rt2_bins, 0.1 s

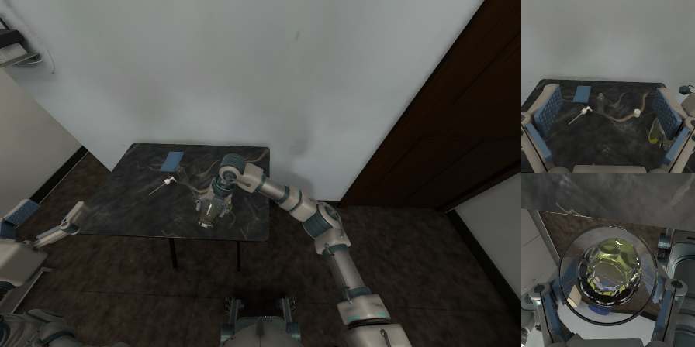R 471 175 932, -14 46 -88, -11 -89 -44, 74. L 358 394 1193, 99 -7 -7, -7 -100 0, 96. Base. Head -1 51. Camera 183 3 1498, 62 -1 -78, -2 -100 0

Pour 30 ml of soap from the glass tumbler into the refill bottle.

0 128 128 128 128 128 128 85 128 128 128 128 128 128 0 128 128 128 128 128
